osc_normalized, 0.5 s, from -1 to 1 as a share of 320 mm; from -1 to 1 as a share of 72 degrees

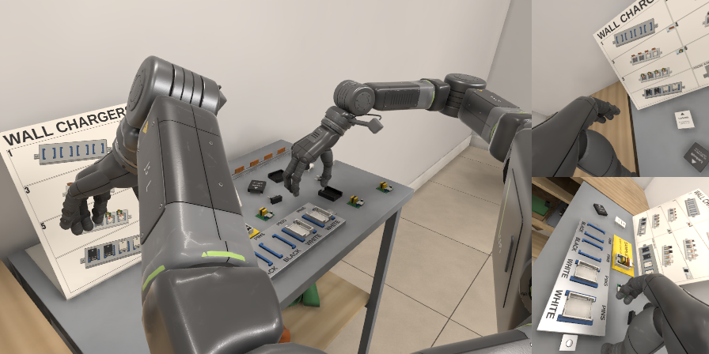R 462 -221 70, 2 -1 -100, 62 79 0, 66, tips 14 6 124, 24 87 126, 6 88 125, -10 42 63, -22 40 56. L 567 238 209, 0 0 -100, -100 0 0, 96, tips 15 12 123, 21 -106 124, 4 -106 125, -13 -107 122, -28 -104 102. Base. Camera 232 551 525, 35 -80 -48, -91 -42 3

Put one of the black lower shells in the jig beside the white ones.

[0.192, -0.177, -0.001, -0.036, -0.009, -0.530, -0.39, 0.000, 0.000, 0.000, 0.000, 0.000, 0.000, 0.000, 0.000, 0.000, 0.000, -0.002, 0.004, -0.001, 0.000, 0.005, -0.001, -0.001, 0.001, 0.000, 0.000, 0.000, -1.00, 0.000, 0.000, 0.000, 0.000, 0.000, 0.000, 0.000, 0.000, 0.000, 0.000, 0.000, 0.000, 0.000, 0.000, 0.000, 0.000, 0.000, 0.000]
